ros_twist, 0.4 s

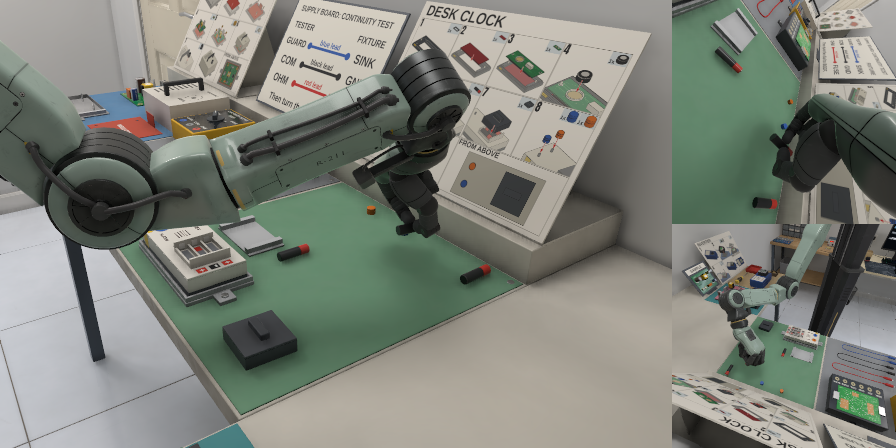R 500 501 55, 29 23 -93, -73 68 -5, 2, tips 22 40 128, 24 68 131, 8 54 76, -14 51 68. Base. Camera 712 -220 439, -38 80 -45, 90 43 0

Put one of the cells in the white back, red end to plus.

twist: {linear: {x: -0.111, y: -0.075, z: 0.030}, angular: {x: 0.04, y: 0.03, z: -0.63}}
gripper: {position: 0.000}
thumb: {thumb_x: 0.000, thumb_y: 0.000, thumb_z: 0.000}
index: {index_x: 0.000, index_y: 0.000, index_z: 0.000}
middle: {middle_x: 0.000, middle_y: 0.000, middle_z: 0.000}
ring: {ring_x: 0.000, ring_y: 0.000, ring_z: 0.000}
cmd_vel: {linear: {x: 0.000, y: 0.000}, angular: {z: 0.000}}
